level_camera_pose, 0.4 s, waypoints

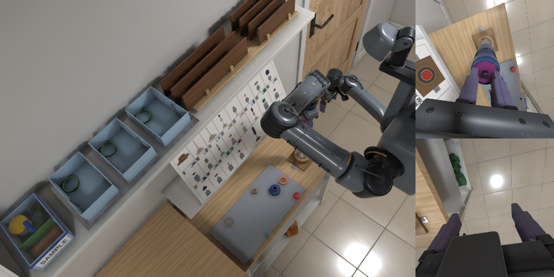R 386 1571 1103, 0 100 0, 68 0 73, 94. L 221 1333 854, 0 100 1, 30 1 -96, 26. Base. Camera 1694, -14 85 51, 99 16 0
R596893526500600500568500573094 L555833463500600501530501404026 B500500500

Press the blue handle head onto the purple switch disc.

L543834456500600501538501408080
